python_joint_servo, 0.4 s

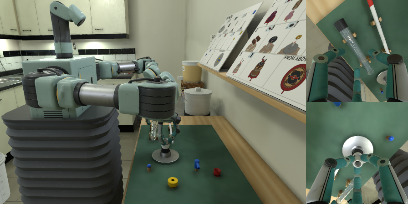R joints 89 21 -93 112 -128 108 57, 428 -46 942, 3 -2 -100, -100 0 -3, 20, tips 0 -15 145, 17 9 146, -16 10 146. L joints 91 45 -94 132 -125 105 54, 368 179 947, 0 0 -100, 100 1 0, 66, tips 0 41 147, 36 -21 147, -36 -20 147. Torso joints 375. Base. Camera 407 -809 1324, -4 96 -27, 100 3 -2
right.servo_j([1.556, 0.367, -1.615, 1.957, -2.236, 1.885, 0.988])
right.gripper.move(0.020)
right.move_thumb(0.000, -0.015, 0.145)
right.move_index(0.017, 0.009, 0.146)
right.move_middle(-0.016, 0.010, 0.146)
left.servo_j([1.588, 0.784, -1.646, 2.307, -2.189, 1.837, 0.950])
left.gripper.move(0.066)
left.move_thumb(0.000, 0.041, 0.147)
left.move_index(0.036, -0.021, 0.147)
left.move_middle(-0.036, -0.020, 0.147)
torso.move(0.375)
base.move(0.000, 0.000, 0.000)

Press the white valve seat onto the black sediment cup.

right.servo_j([1.536, 0.366, -1.626, 1.953, -2.254, 1.870, 0.994])
right.gripper.move(0.004)
right.move_thumb(0.000, -0.007, 0.142)
right.move_index(0.004, 0.003, 0.139)
right.move_middle(-0.004, 0.002, 0.139)
